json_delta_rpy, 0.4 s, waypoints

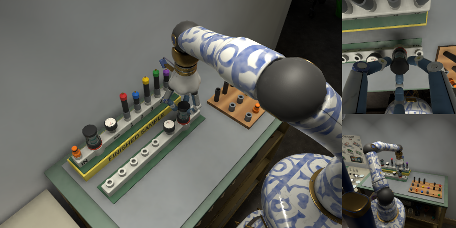R 529 116 115, 1 0 -100, -48 -88 0, 38, tips 0 -26 146, 24 14 147, -22 14 147. Base. Camera 123 523 770, 48 -42 -77, -66 -75 -1

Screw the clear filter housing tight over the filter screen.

{"arm": {"position": {"x": 0.1, "y": 0.0, "z": -0.8}, "rotation": {"roll": 0.0, "pitch": 0.0, "yaw": 33.8}, "grip": 0.36, "thumb": {"thumb_x": 0.0, "thumb_y": -7.0, "thumb_z": 0.0}, "index": {"index_x": 6.0, "index_y": 3.0, "index_z": -1.0}, "middle": {"middle_x": -7.0, "middle_y": 3.0, "middle_z": 0.0}}}
